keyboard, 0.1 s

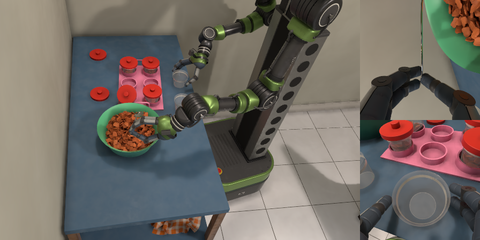R 117 1010 1175, -66 64 -39, -51 0 86, 89, tips 0 -53 145, 12 53 146, -12 54 147. L -69 880 715, -98 21 -2, 20 89 -40, 0, tips 0 9 144, 12 -5 146, -12 -5 146. Base. Camera 1839, 8 75 66, 99 -11 0

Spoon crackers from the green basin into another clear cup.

-
